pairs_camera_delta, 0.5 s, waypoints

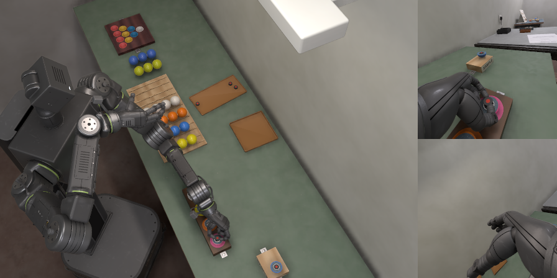R -183 -114 1422, 36 -62 70, 93 33 -19, 81, tips 13 -10 103, 18 89 104, 3 90 105, -11 90 102, -24 88 86. L 33 372 1754, -12 89 44, -96 -21 16, 7, tips 15 -24 91, 15 -51 92, 5 -37 56, -8 -35 51, -18 -34 46. Base. Camera 1729, -3 -52 -85

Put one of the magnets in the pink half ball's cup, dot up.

R: position x=+0 y=+0 z=+0 rotation rx=+0.0 ry=+0.0 rz=+0.0 | L: position x=+1 y=+3 z=+5 rotation rx=-0.1 ry=+0.0 rz=+0.0 grip=-7 thumb thumb_x=+0 thumb_y=-3 thumb_z=-1 index index_x=+1 index_y=+4 index_z=-2 middle middle_x=+0 middle_y=+0 middle_z=+0 ring ring_x=+0 ring_y=+0 ring_z=+0 little little_x=+0 little_y=+0 little_z=+0 | base forward=+0 left=+0 turn_left=+0.0
